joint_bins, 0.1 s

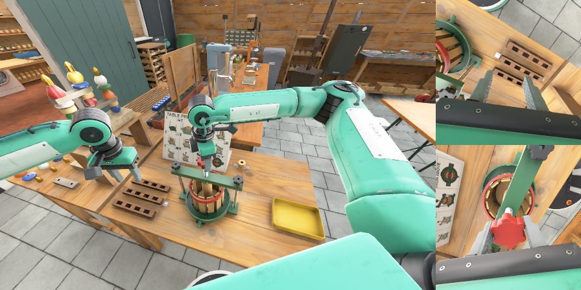R joints 99 29 -93 114 -83 89 -9, 486 -62 298, 0 0 -100, -100 -7 0, 50. L joints 89 50 -81 121 93 -97 -120, 482 199 294, 1 0 -100, 20 98 0, 51. Torso joints 681. Base. Camera 136 -22 698, 72 -17 -67, -23 -97 0

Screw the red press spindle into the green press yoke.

129 128 127 128 129 127 169 91 128 128 128 128 128 128 128 119 127 128 128 128
